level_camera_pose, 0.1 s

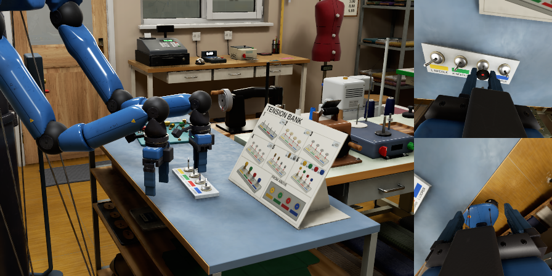R -139 550 1342, 0 100 0, -28 0 -96, 94. L -17 579 1574, 0 100 0, 35 0 -94, 29. Base. Camera 652, 0 29 96, 100 -1 0
R465637585500600500472500404094 L496645644500600500535500406029 B500500500

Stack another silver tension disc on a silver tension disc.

R465637586 L496646644500600500535500406023
